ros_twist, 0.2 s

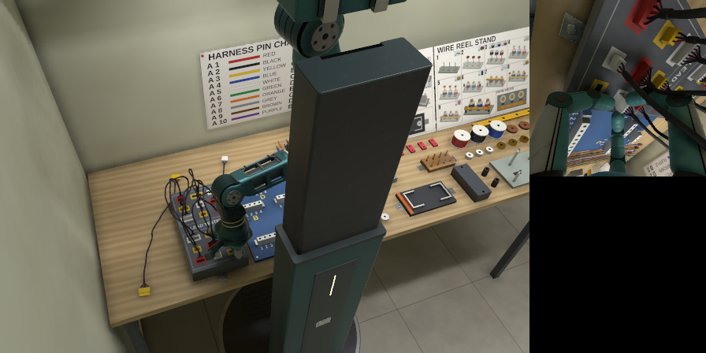R 78 182 836, 38 -3 -92, 92 -1 38, 19, tips 0 -13 136, 18 10 140, -17 10 140. Base. Camera -631 385 1924, 61 -26 -75, -38 -93 2

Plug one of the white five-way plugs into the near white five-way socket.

twist: {linear: {x: 0.000, y: -0.001, z: 0.002}, angular: {x: -0.01, y: 0.01, z: 0.00}}
gripper: {position: 0.004}
thumb: {thumb_x: 0.000, thumb_y: 0.005, thumb_z: -0.002}
index: {index_x: 0.000, index_y: 0.000, index_z: 0.000}
middle: {middle_x: 0.000, middle_y: 0.000, middle_z: 0.000}
cmd_vel: {linear: {x: 0.000, y: 0.000}, angular: {z: 0.00}}
